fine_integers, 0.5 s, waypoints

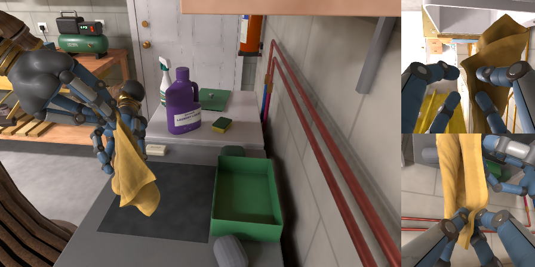R 709 -55 362, 61 37 -70, 5 86 51, 0, tips 0 -10 184, 8 6 176, -6 7 178, -13 -10 182. L 679 -24 217, 29 -92 -26, 62 39 -69, 43, tips 0 31 179, 32 0 179, 0 -32 179, -32 0 179. Base. Camera 1006 -459 610, -21 82 -52, 97 25 0
70888,-5499,36238,2804,24191,6363,0,0,-1022,18367,755,578,17614,-593,673,17812,-1336,-978,18227,67852,-2358,21733,4963,20382,-13713,4335,0,3138,17884,3181,20,17886,-17,-3157,17874,-3151,-18,17885,0,0,0

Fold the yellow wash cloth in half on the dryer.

70890,-5497,36220,2777,24174,6353,0,0,2839,15846,-2488,-35,14910,-23,-3131,14642,3299,20,14603,68766,-5295,21230,4962,20458,-13603,4387,0,3147,17884,3138,19,17932,-16,-3211,17918,-3206,-17,17937,40,-14,-4
